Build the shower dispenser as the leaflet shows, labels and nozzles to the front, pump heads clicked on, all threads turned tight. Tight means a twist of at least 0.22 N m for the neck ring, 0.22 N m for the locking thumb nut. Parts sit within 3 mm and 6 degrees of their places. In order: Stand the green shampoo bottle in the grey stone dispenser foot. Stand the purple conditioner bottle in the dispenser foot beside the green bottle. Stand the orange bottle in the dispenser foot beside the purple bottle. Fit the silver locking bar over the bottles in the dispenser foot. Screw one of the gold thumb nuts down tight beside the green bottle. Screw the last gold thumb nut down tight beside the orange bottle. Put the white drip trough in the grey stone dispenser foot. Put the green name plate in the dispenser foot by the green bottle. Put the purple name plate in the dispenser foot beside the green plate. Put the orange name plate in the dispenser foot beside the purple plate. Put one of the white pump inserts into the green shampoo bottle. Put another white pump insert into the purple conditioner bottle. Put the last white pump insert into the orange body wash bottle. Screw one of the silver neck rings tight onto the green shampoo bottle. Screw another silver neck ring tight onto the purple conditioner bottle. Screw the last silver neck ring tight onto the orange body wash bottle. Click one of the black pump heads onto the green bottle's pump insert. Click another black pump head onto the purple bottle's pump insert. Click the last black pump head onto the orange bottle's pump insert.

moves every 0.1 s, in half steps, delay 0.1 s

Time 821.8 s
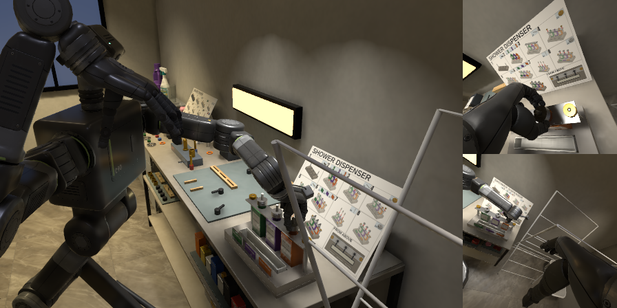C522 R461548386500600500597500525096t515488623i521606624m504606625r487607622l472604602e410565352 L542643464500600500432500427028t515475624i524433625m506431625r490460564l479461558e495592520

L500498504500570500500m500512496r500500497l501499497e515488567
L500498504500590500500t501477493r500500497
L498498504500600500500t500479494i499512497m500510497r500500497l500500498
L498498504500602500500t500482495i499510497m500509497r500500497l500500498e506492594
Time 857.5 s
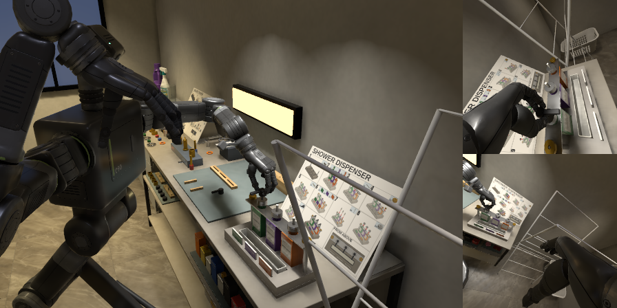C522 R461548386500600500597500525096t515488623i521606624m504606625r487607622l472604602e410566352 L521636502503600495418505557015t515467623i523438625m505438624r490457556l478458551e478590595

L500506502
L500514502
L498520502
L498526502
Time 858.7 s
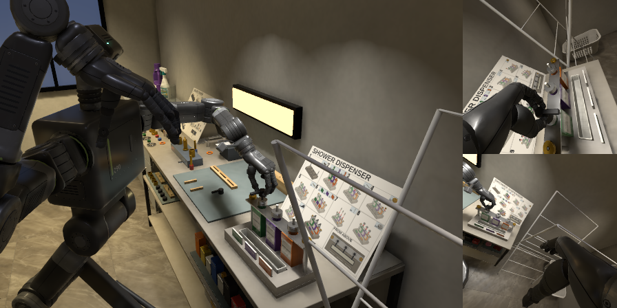C522 R461548386500600500597500525096t515488623i521606624m504606625r487607622l472604602e410566352 L521636502504600494418507556014t514467623i523438625m505438624r490457556l478458551e477591595

L500496502
L500490502
L498490502
hold
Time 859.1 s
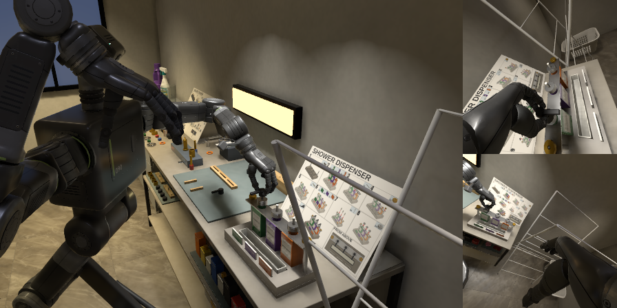C522 R461548386500600500597500525096t515488623i521606624m504606625r487607622l472604602e410566352 L521636502503600495417505556015t515467623i523438625m505438624r490457556l478458551e478591595

hold
Lt502484495i499509497m501508497
Lt500501500i500501500m500501500
L498492500i500499500m500499500
Lt500501500i499498500m500498500
Lt500501499m500498499
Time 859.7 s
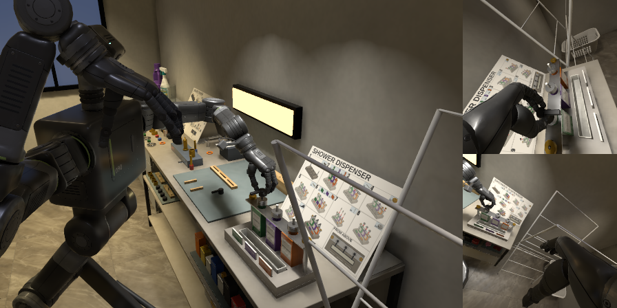C522 R461548386500600500597500525096t515488623i521606624m504606625r487607622l472604602e410565352 L521635502503600495417506556020t515470624i524436625m505436625r490457556l478458551e478591595

Lt500502499i500498499m500498499
Lt500508500i500493500m500493500r500502503l501502502
L500500502t500507501m501494501r500503504l500501503
Li500496500r500502507l501502506
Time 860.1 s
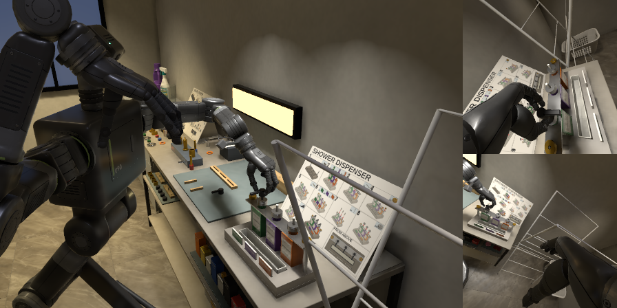C522 R461548386500600500597500525096t515488623i521606624m504606625r487607622l472604602e410566352 L521635502503600495417506556032t514476624i523429625m505430625r490459559l478459553e478591595

Ll500501504
L498488506r500500504l500500502
L497466514r500500502l500500502
L492460538500504500500r500500502
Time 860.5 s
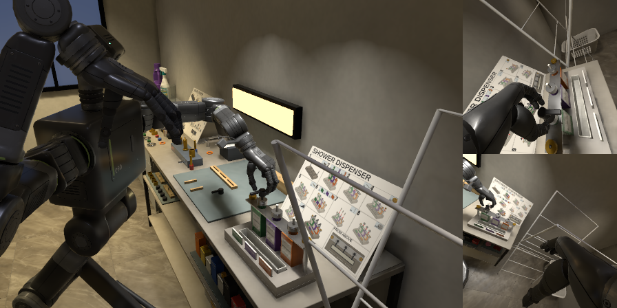C522 R461548386500600500597500525096t515488623i521606624m504606625r487607622l472604602e410566352 L521632503503600495417506556034t514478624i523429625m506429625r490460565l478460557e477589595

L484474575502508500500
L479488601502508500500l500500501
L479492609502508502500
L477494609502510502500
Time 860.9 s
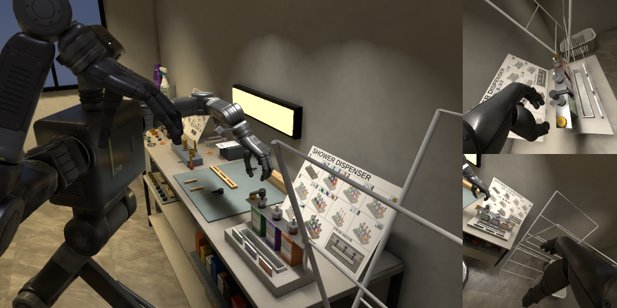C522 R461548386500600500597500525096t515488623i521606624m504606625r487607622l472604602e410566352 L517628522503600496421505561034t514478624i523429625m506429625r490460566l478460559e462585609

L475500609502510502500
L469508603502510502500l501501501
L465516600502510502500
L459526596502510500500
